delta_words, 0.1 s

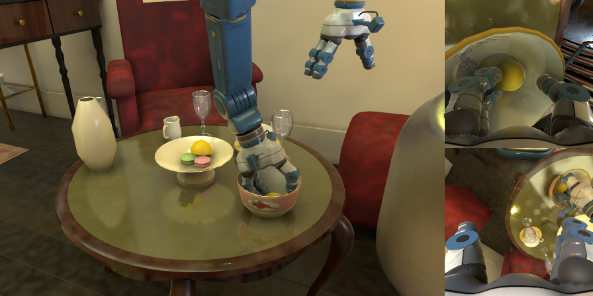R 254 192 768, 0 100 0, -94 0 -35, 115, tips 0 -72 116, 15 70 117, -15 70 117. L 100 435 659, 38 91 -18, 82 -42 -38, 50, tips 0 37 116, 16 -32 117, -16 -38 118. Camera 488, -1 45 89, 100 3 0

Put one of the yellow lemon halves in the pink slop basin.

L left 1 up 8 open 2t500501500i500499500m500499500
